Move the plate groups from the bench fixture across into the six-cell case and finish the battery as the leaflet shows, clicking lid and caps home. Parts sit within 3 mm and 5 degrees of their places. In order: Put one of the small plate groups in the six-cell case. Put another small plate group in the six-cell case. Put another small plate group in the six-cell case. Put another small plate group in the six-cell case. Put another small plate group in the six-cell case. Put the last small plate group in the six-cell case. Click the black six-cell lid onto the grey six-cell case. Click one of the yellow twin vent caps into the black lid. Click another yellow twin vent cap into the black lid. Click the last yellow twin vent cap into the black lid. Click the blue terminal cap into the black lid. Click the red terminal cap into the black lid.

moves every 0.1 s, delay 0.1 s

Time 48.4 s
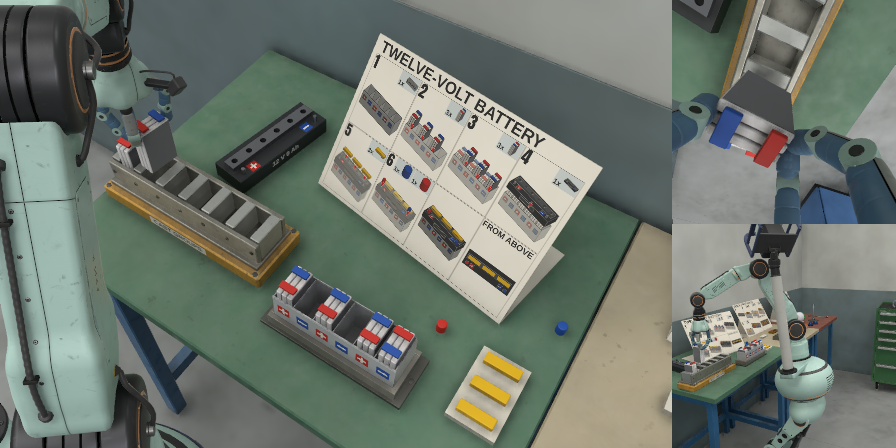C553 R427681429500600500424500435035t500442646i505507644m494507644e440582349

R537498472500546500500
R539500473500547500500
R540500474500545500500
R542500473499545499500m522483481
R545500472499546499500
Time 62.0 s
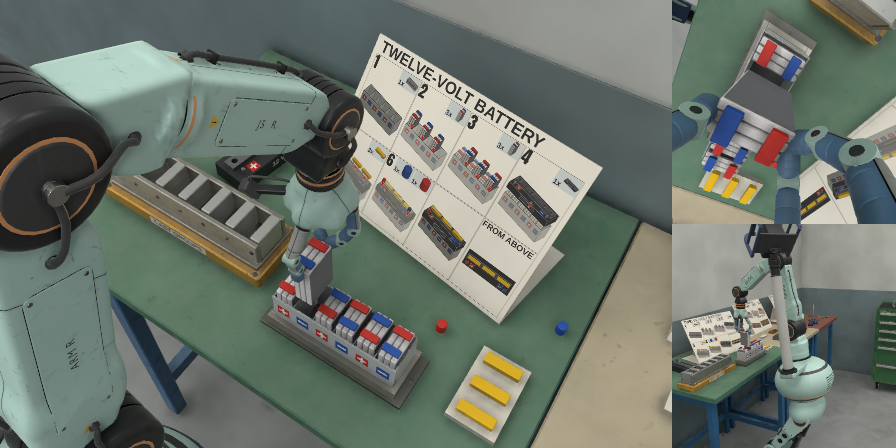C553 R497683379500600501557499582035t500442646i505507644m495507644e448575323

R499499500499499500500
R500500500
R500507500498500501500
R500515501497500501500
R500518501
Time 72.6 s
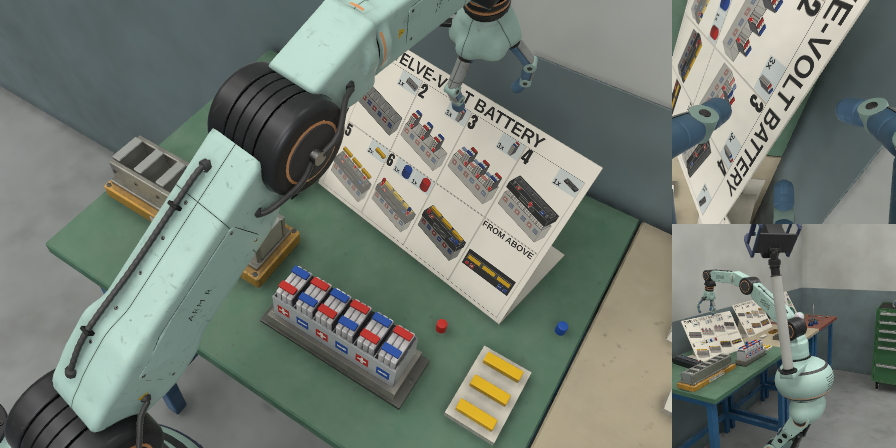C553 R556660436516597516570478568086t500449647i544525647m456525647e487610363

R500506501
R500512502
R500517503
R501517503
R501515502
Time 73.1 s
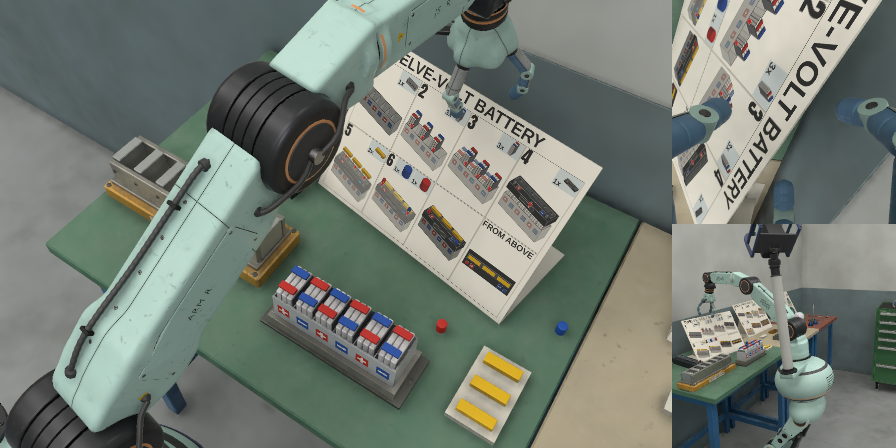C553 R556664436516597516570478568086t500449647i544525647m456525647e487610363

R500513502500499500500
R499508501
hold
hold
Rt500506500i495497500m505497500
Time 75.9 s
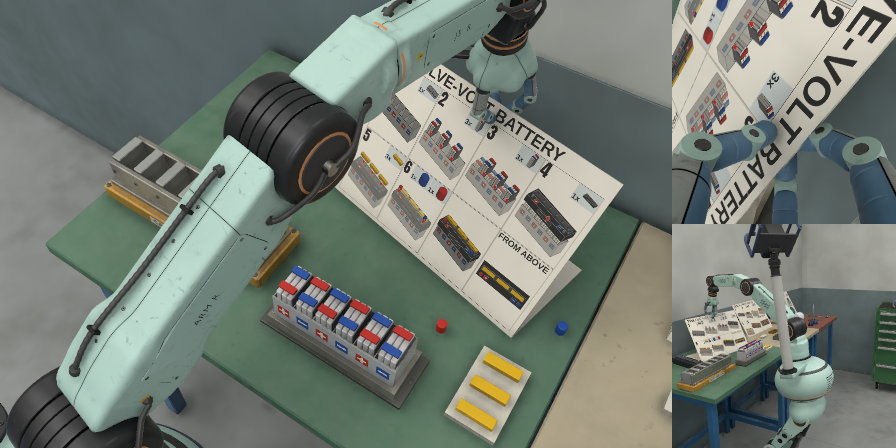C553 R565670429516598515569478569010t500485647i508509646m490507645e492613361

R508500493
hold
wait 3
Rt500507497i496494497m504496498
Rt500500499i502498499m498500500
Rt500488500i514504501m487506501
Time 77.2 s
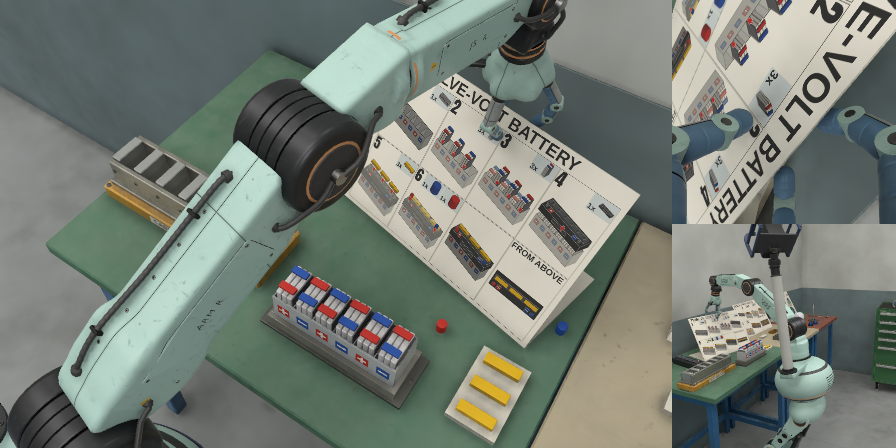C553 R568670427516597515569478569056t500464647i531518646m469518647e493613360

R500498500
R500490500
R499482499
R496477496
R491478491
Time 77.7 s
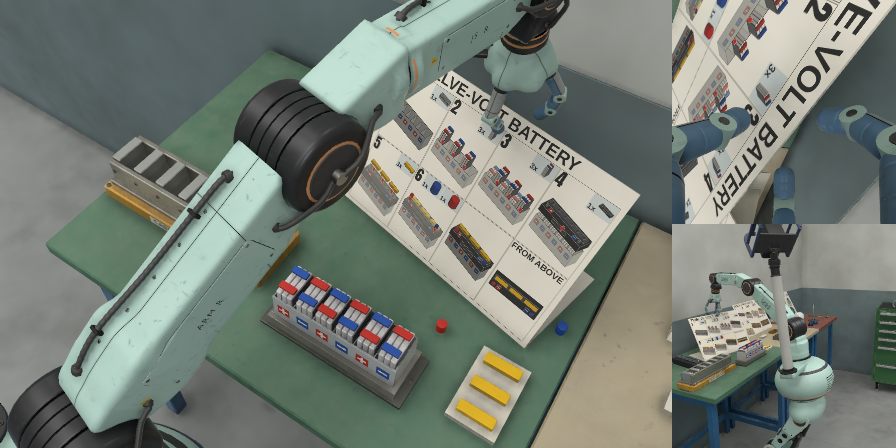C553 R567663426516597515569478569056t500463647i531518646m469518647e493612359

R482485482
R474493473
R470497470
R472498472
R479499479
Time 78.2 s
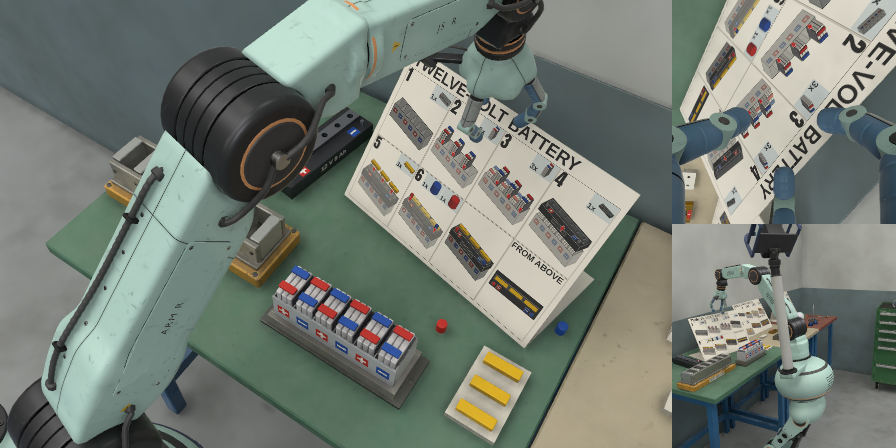C553 R554659413517597516569477568056t500463647i531518646m469518647e478592347

R486499486
R493499493
hold
hold
hold
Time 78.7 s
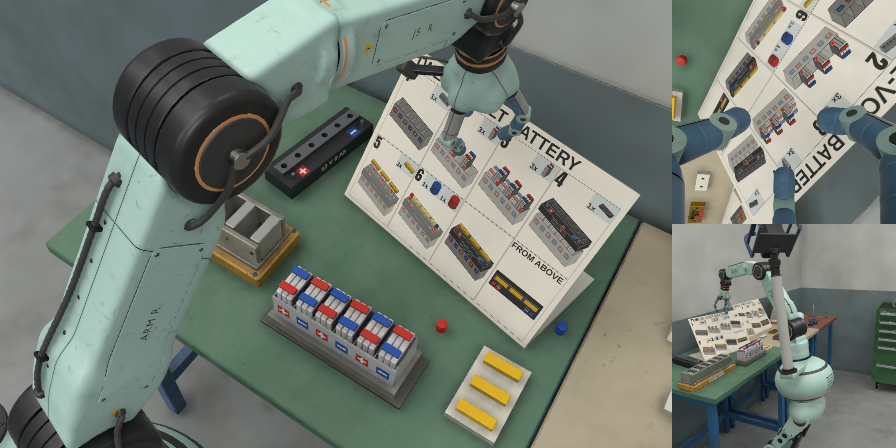C553 R550658409516597516569477569056t500463647i531518646m469518647e474589343

hold
R492502508499493499500t500494500i505503500m494503500
R482504517498486498500t500482500i516509500m484509500
R472506528496479497500t500472500i525514500m475514500
R465507535494474497500t500470500i529517500m471517499
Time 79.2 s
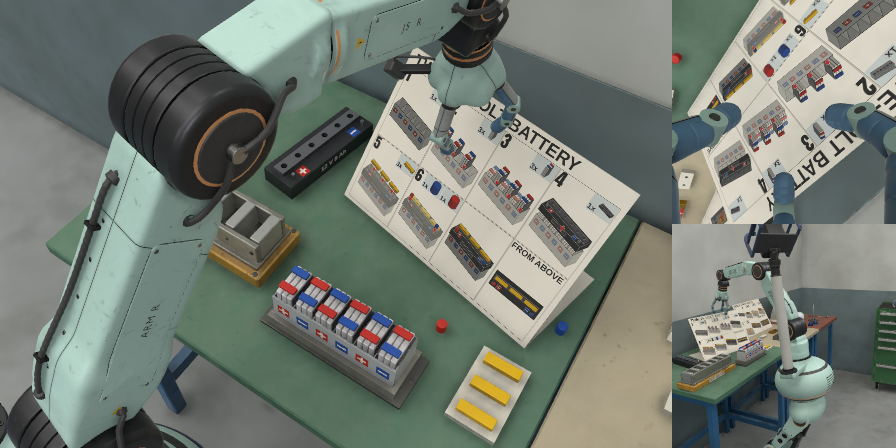C553 R543660417516598515554478581090t500446647i545526647m455526648e472589346

R461509539493470499500t500481500m479512499
R458509542492468500500t500489500
R458509542492468500500t500493499
R457509542493467501500
R458509542493467502500t500499500
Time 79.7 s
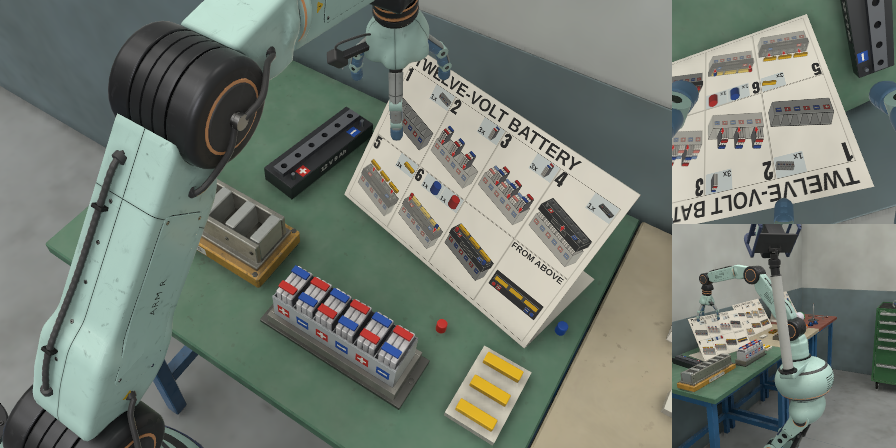C553 R523664436510599509504490599136t500423647i565538647m434538647e470594356

R457510543493467502500t500501500
R458511542494467503500
R459513542495467503500
R462522538496471503500
R468533532497475503500
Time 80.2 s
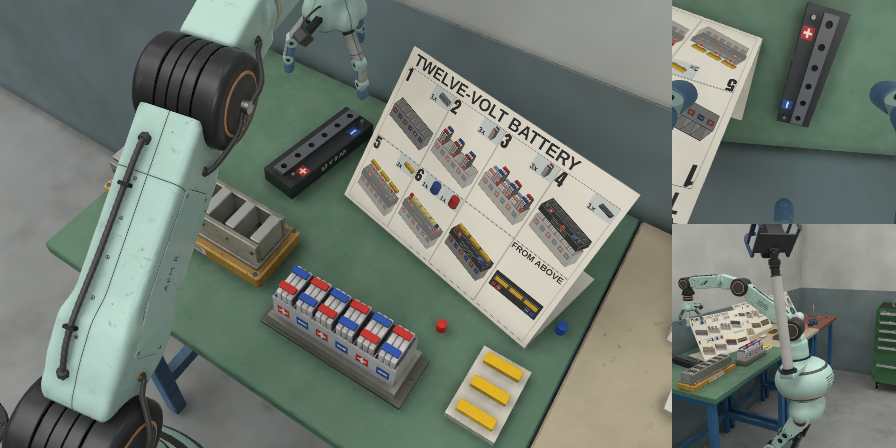C553 R500670459503600501445500583136t500424647i565538647m434538647e467610376

R479543521499483502500
R488551512500491501500
R496553505501497500500
R500553502
R501552500
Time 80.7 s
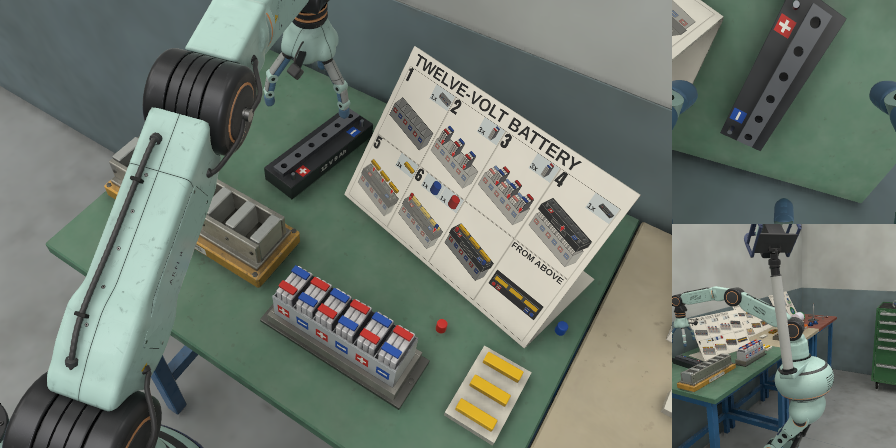C553 R492699468500600500428501569136t500424646i565538647m434538647e464624386

R501547500
R500537500
R500524500
R500511500
R500504500
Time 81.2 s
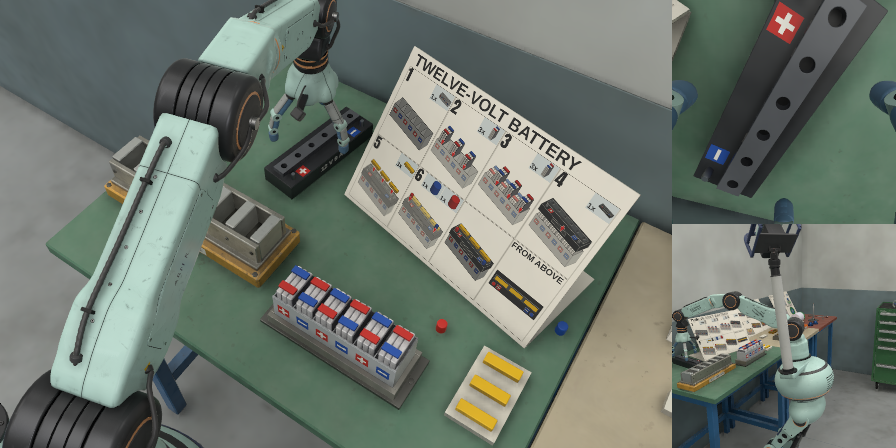C553 R492716468500600500428500569136t500424646i565538647m434538647e465629388

R500500500
hold
R500501500
R500507500
R500514500
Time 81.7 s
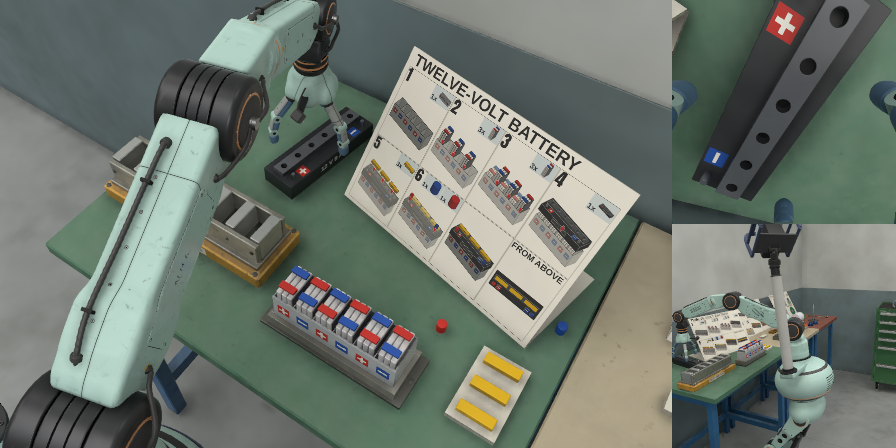C553 R492718468500600500428500569136t500424646i565538647m434538647e466629389

R500517500
R500517500
R500516500
R500513500
R500508500
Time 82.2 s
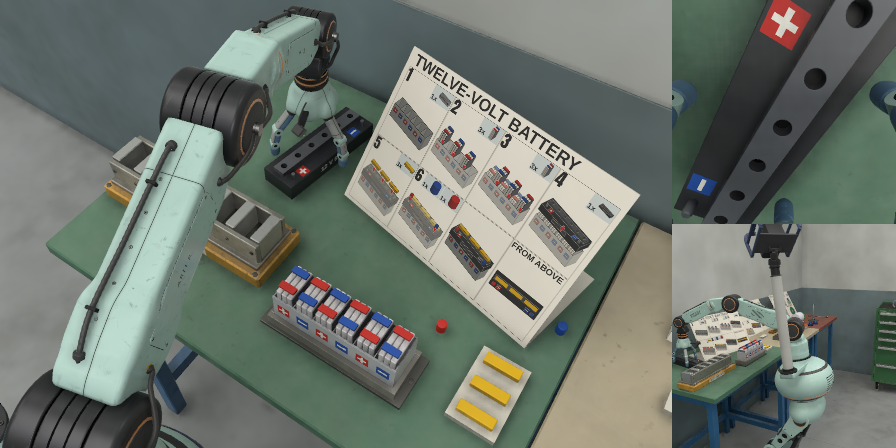C553 R492726468500600500428500569136t500424646i565538647m434538647e466633390

hold
hold
hold
Rt500509502i491495502m509495502
Rt500516504i484491504m516491504
Rt500515503i484491503m516491503
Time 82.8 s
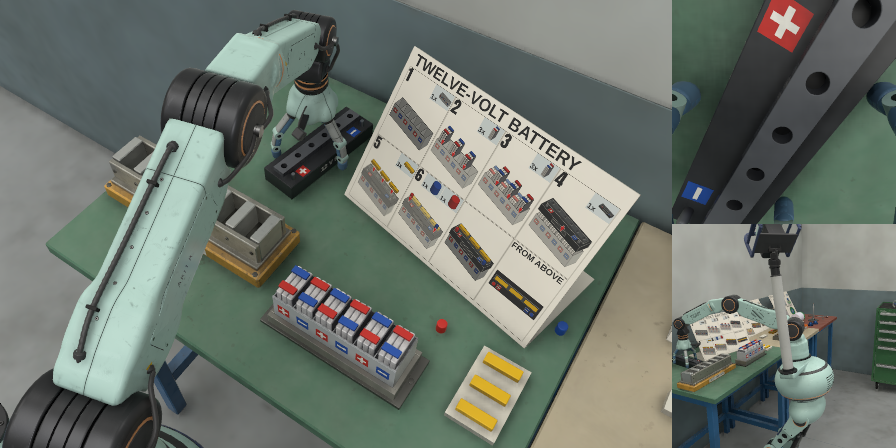C553 R492727468500600500428500569119t500432649i558534649m442534649e466634390

Rt500511501i484491502m516491502
Rt500506500i486492501m515492501
Rt500506499i489493499m512493499
Rt500507499i488492499m513491499
Rt500511499i488490498m514489498
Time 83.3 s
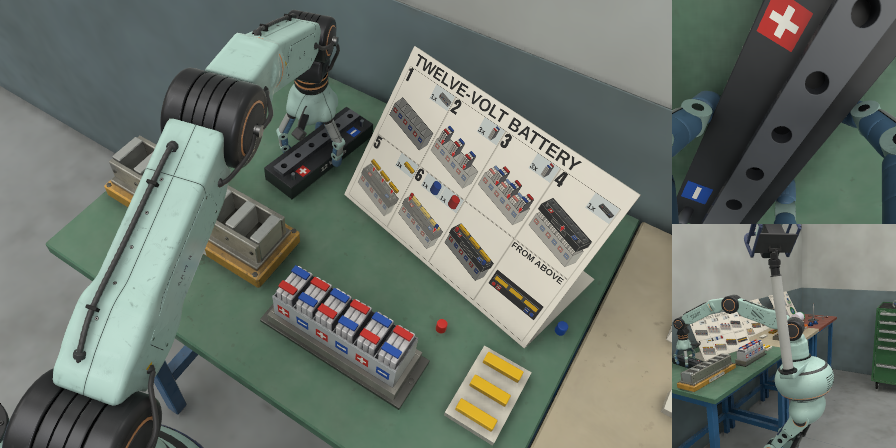C553 R492727468500600500428500569087t500441649i540525650m460525650e466634390

Rt500516499i487488498m513487498
Rt500520498i488486497m512486497
Rt500525498i489484497m511484497
Rt500526498m510484497
R500497500
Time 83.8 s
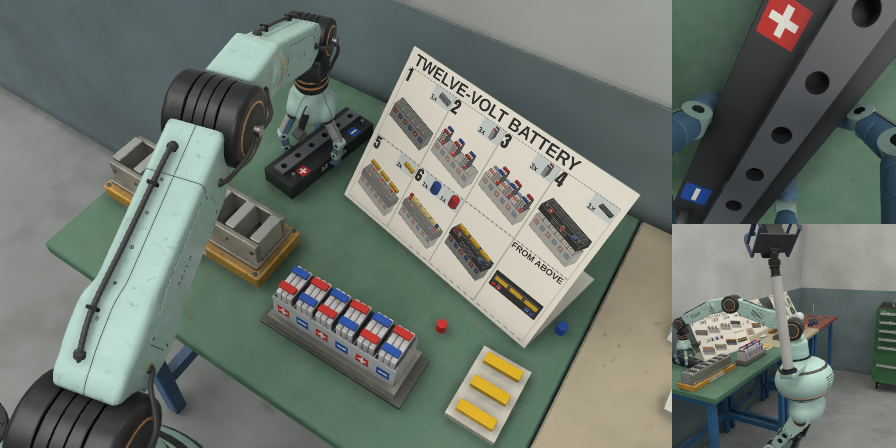C553 R492727468500600500428500569082t500442648i538524650m463524650e466634390

R500487500
R500474500500500501500
R500460500
R500450499
R500444499
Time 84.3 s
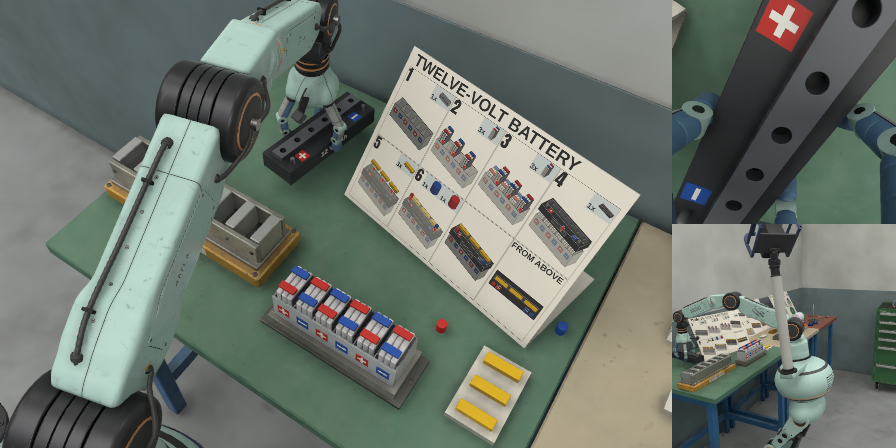C553 R492710468500600500428499569082t500442648i538524650m463524650e465627387

R499445497
R498451488
R497460477
R497475472
R497490472499500500500
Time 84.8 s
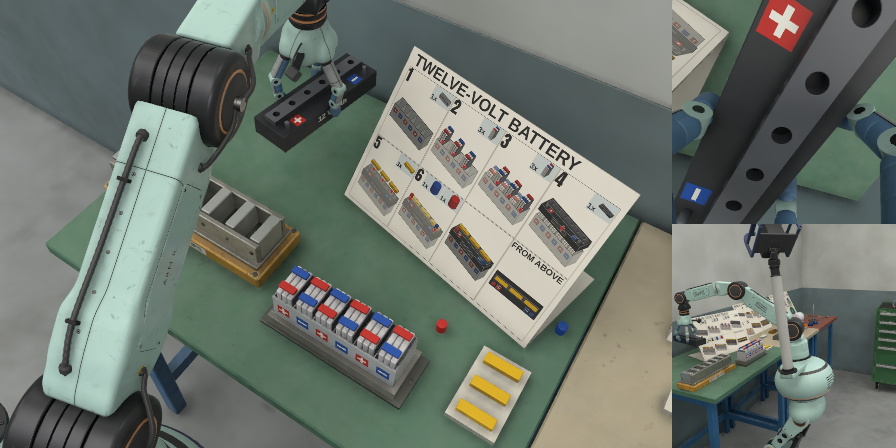C553 R491687459500600501428499569082t500442648i538524650m463524650e463610378

R497498467499502500500
R499500460499506500500
R504499450499514500500
R508499442500523500500
R512499438500529500500
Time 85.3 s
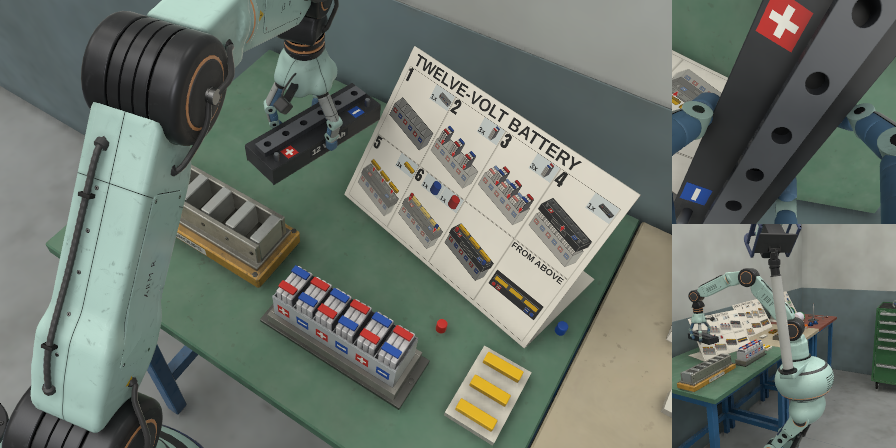C553 R492687435500600501444499583082t500442648i538524650m463524650e461592359

R514499439499531501500
R515499440499532501500
R516500439499533500500
R516500438499533500500
R516499438499533500500
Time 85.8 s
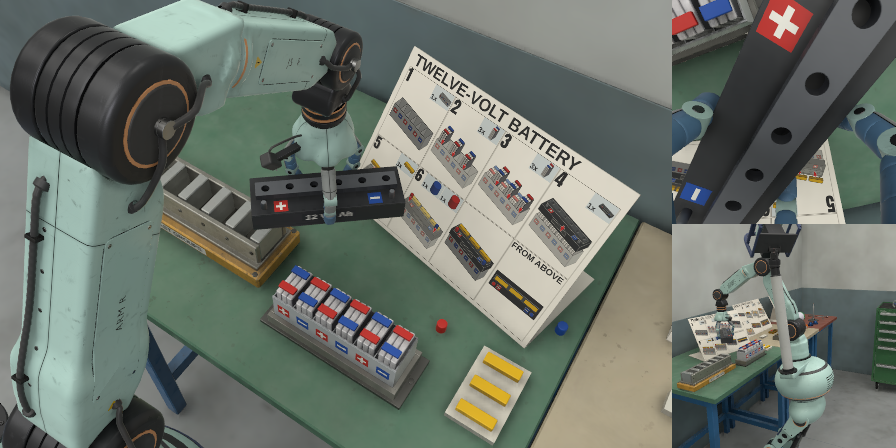C553 R499687401500600501502499600082t500442648i537524650m463524650e457580338

R515499439499533500500
R515501441499532500500
R514510448499528500500
R511520459499522500500
R507524477499513500500
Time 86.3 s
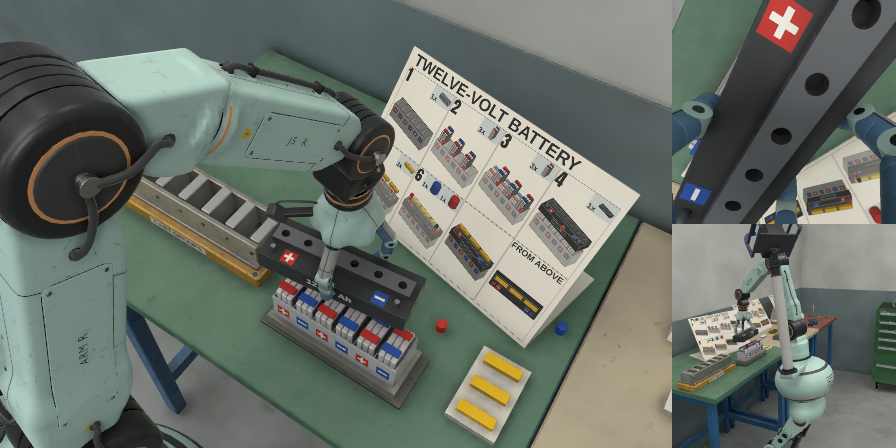C553 R506691372500600502553499585082t500442648i537524650m463524650e453576326

R503521492499505500500
R501512498
R500503500499500500500
hold
hold
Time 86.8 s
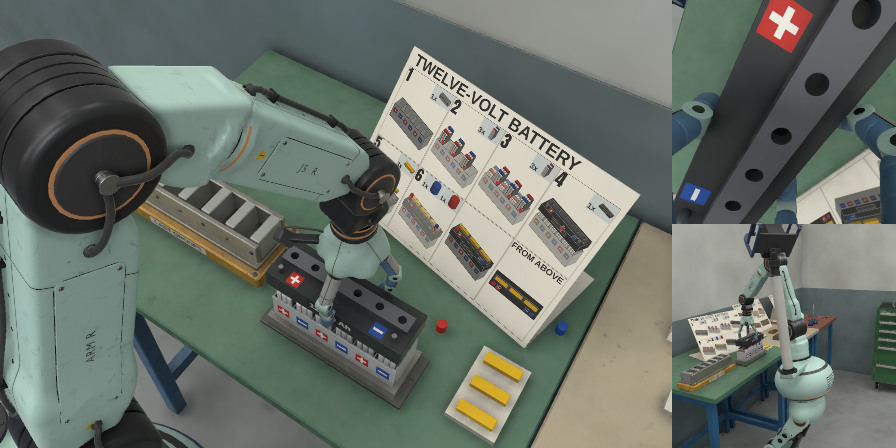C553 R507697369500600500557500582082t500442648i537524650m463524650e456577328

R500507501500500499500
R500513501
R500514501500499498500
R500513500
R499513500501500499500
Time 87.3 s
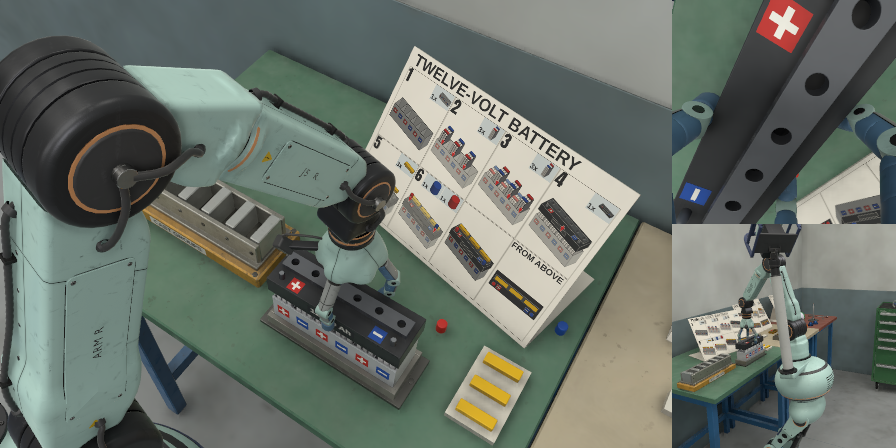C553 R507703370502600500556499583082t500442648i537524650m463524650e459578331

R500511500
R500506500500500500500
R500502500
hold
hold
R500503500
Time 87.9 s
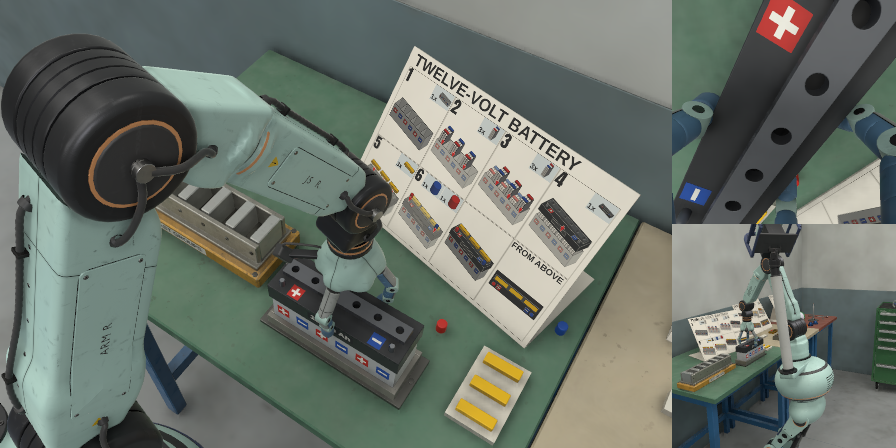C553 R507706370502600501557498582082t500442648i537524650m463524650e460579332

R500506500
R500507500
R500507500
R500509500
R500511500
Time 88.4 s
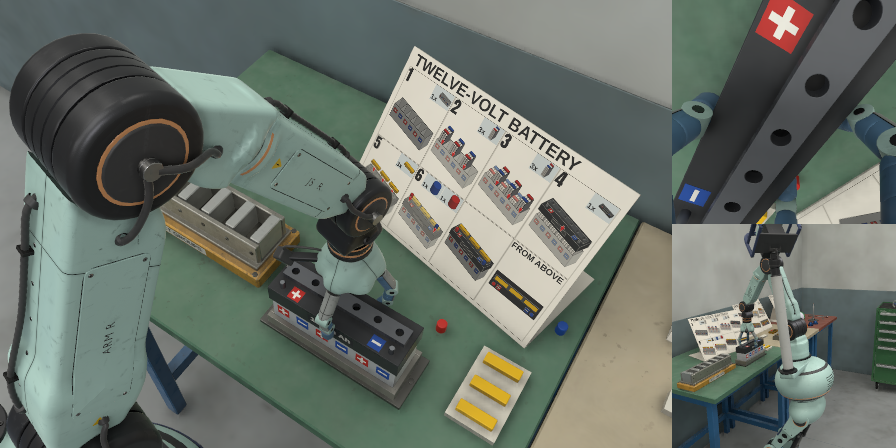C553 R507708370502600501557499582081t500442648i537524650m463524650e462580333

R500511500
hold
hold
R500503500
R500498500
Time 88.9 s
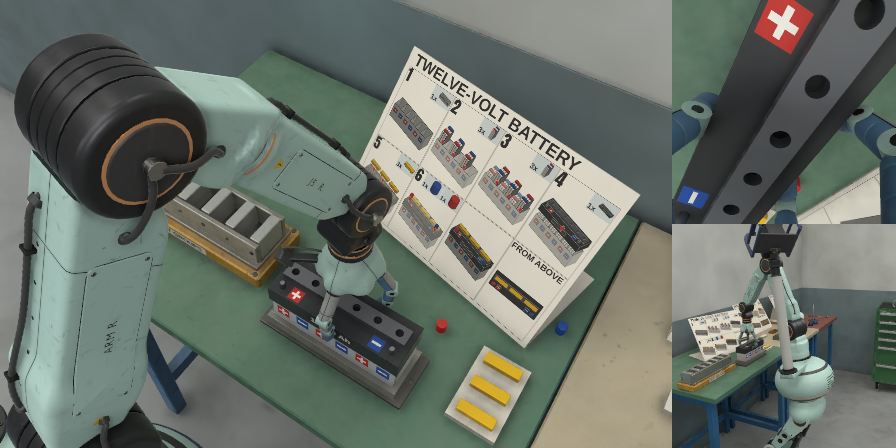C553 R507708370502600500557499582080t500442648i536524649m464524649e462580333

R500497501
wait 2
Rt500520499i493488498m507489498
Rt500507501i498496500m502496500
Rt500499500i501501500m499501500
Rt500497500i503502500m497502500
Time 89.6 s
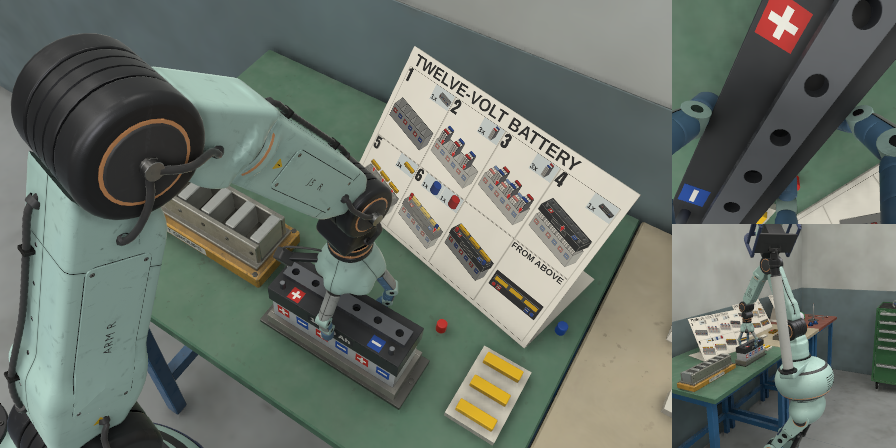C553 R507708370502600501557498582082t500440648i536524650m464524650e461580333

R500499500t500496499i505502499m495502499
Rt500485499i523510497m478510497
Rt500484499i522510497m478510497
Rt500490499i516507497m485507497
Rt500501499i505502498
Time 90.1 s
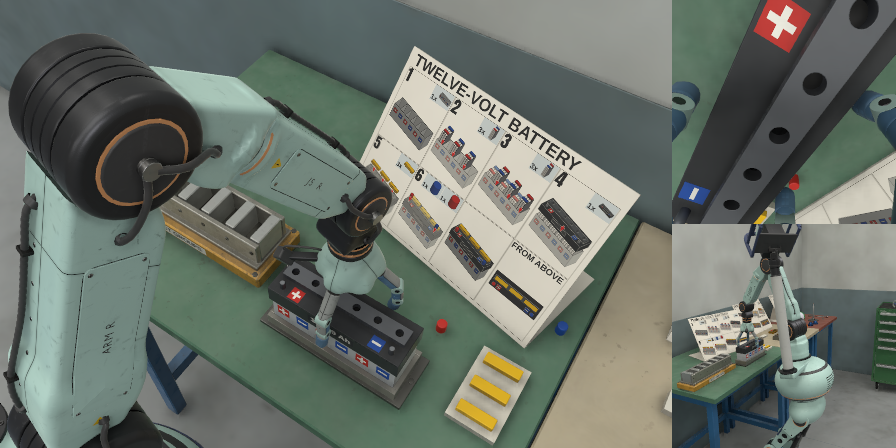C553 R507708370502600501557498582122t500424647i556534648m444533648e461580333

Rt500508500m499500499
R500498500t500509500i500499500
R500488500i500499500m500499500
R500477500
R500474499
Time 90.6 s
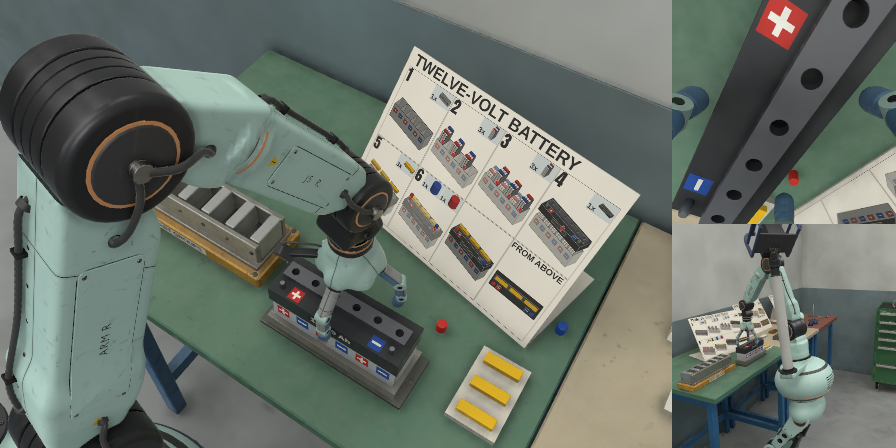C553 R507704370502600501557498582119t500433646i559534646m441534646e460579332

R500477500
R500487500
hold
hold
hold
hold
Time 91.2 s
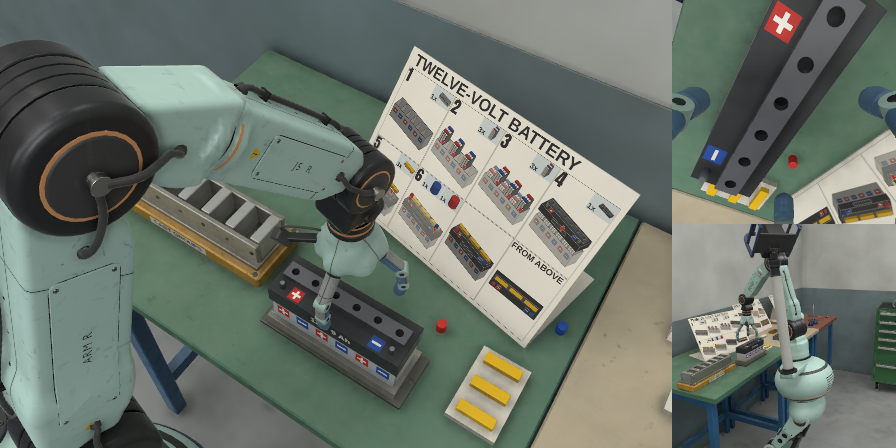C553 R507696370502600501557498582119t500433646i559534646m441534646e455577327

R500489500t500504500i494497500m506497500
R504480498500500501500t500510500i489494500m511494500
R517485487499500502500t500510500i489494500m511494500
R532495476t500508500i489494500m511494500
R543502470t500505500i489494500m511494500
